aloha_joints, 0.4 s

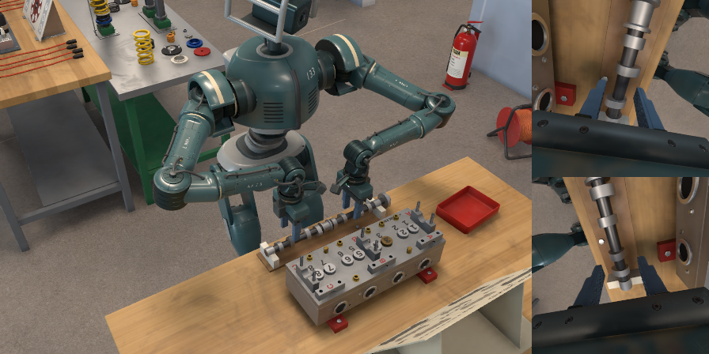R joints 83 44 -97 126 79 -83 -6, 337 -135 96, 0 0 -100, 100 0 0, 50. L joints 74 33 -94 121 72 -86 0, 333 82 64, 0 1 -100, -100 -1 0, 42. Torso joints 419. Base. Camera 1218 -696 1162, -67 37 -64, 50 87 -2
[1.299, 0.569, -1.648, 2.113, 1.258, -1.506, -0.001, 0.38, 1.454, 0.763, -1.700, 2.207, 1.379, -1.450, -0.108, 0.45, 0.419, 0.000, 0.000, 0.000]

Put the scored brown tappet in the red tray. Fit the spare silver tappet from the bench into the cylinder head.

[1.357, 0.573, -1.618, 2.135, 1.332, -1.536, 0.007, 0.40, 1.492, 1.073, -1.736, 2.202, 1.405, -1.405, -0.423, 0.45, 0.418, 0.000, 0.000, 0.000]
